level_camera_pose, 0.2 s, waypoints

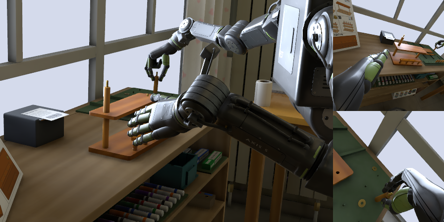R -15 402 1995, -5 100 1, -99 -5 10, 11, tips 15 31 125, 24 56 126, 6 58 125, -10 40 66, -21 39 59. L 51 311 1046, 35 57 74, 92 -7 -38, 28, tips 56 -104 74, 26 -141 100, 4 -153 102, -18 -145 97, -40 -123 85. Base. Camera 469, 2 26 97, 100 -6 0
R496601749495600501401495510011t500500500i500500500m500500500r500500500l500500500 L513578512535557574592493462028t500500500i500500500m500500500r500500500l500500500 B500500500

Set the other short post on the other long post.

R496601749495600501401495510000t501510498i500499500m500495499r500500497l500500498 Lt500500501i500497496l500500499
